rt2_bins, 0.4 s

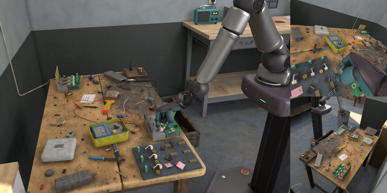R 567 14 96, 23 19 -95, 66 -75 1, 4, tips 15 33 124, 15 61 126, 7 43 74, -10 40 66, -21 39 60. Base. Camera 860 867 714, -22 -86 -46, -97 25 -1

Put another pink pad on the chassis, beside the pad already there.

0 136 174 121 138 116 235 243 128 128 128 128 128 128 128 128 128 128 128 128 128 128 128 128 128 128
